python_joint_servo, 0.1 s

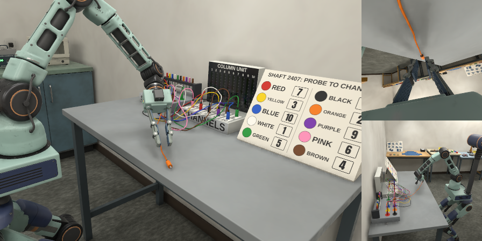R joints -15 32 -22 112 -39 65 -44, 388 -214 58, -34 -69 -63, 90 -44 0, 24. Torso joints 223. Base. Camera -111 -848 402, 63 70 -33, 75 -66 3
arm.servo_j([-0.265, 0.564, -0.380, 1.947, -0.682, 1.140, -0.769])
arm.gripper.move(0.024)
torso.move(0.223)
base.move(0.000, 0.000, 0.000)

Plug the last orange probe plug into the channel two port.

arm.servo_j([-0.257, 0.565, -0.384, 1.954, -0.688, 1.127, -0.770])
